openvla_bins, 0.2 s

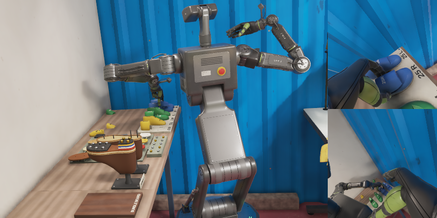R 400 -433 2048, -83 55 -14, -36 -32 88, 96, tips 15 -12 123, 21 106 124, 4 106 125, -13 107 122, -28 104 102. L -23 -38 2345, 10 95 28, -14 29 -95, 42, tips 15 -18 124, 24 -76 126, 6 -74 125, -10 -42 56, -22 -42 51. Base. Camera 694, -9 -95 -29

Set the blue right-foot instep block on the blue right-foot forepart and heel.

128 128 128 128 128 128 255 128 128 128 128 128 128 128 128 128 128 128 128 128 128 128 127 130 130 128 130 129 71 128 128 128 128 128 128 128 128 128 128 128 128 128 128 128 128 128 128
